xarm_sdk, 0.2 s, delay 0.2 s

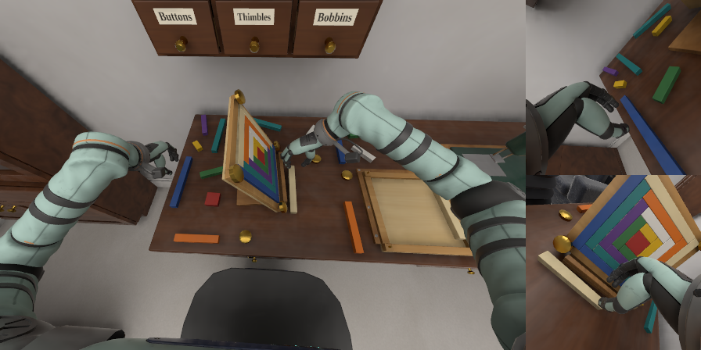R 489 -73 77, 0 0 -100, 0 100 0, 29, tips 12 18 104, 20 60 105, 5 60 105. L 470 291 75, 0 0 -100, -100 1 0, 34, tips 13 -16 104, 18 -62 105, 4 -63 105. Base. Head 3 46. Camera 203 5 504, 50 4 -87, 5 -100 -1
right.set_servo_cartesian([489.3, -73.2, 76.9, -180.0, -0.1, 179.8])
right.set_gripper_position(308)
right.move_thumb(12.5, 18.4, 104.1)
right.move_index(20.0, 60.2, 105.3)
right.move_middle(5.3, 60.2, 105.1)
left.set_servo_cartesian([470.4, 291.4, 75.1, -179.8, -0.2, -90.3])
left.set_gripper_position(355)
left.move_thumb(12.7, -16.3, 104.3)
left.move_index(17.7, -62.4, 105.4)
left.move_middle(3.6, -62.8, 105.1)
base.move(0.0, 0.0, 0.0)
head.move(3.0, 46.4)

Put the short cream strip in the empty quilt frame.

right.set_servo_cartesian([488.9, -73.2, 70.0, -182.0, -0.4, 179.9])
right.move_thumb(12.7, 18.3, 104.1)
right.move_index(20.0, 60.6, 105.3)
right.move_middle(4.9, 59.8, 105.1)
left.set_servo_cartesian([470.6, 291.5, 75.3, -179.8, -0.2, -90.3])
left.move_thumb(12.9, -16.5, 104.5)
left.move_index(17.6, -62.2, 105.2)
left.move_middle(3.6, -63.0, 105.1)
base.move(0.1, 0.1, 0.0)
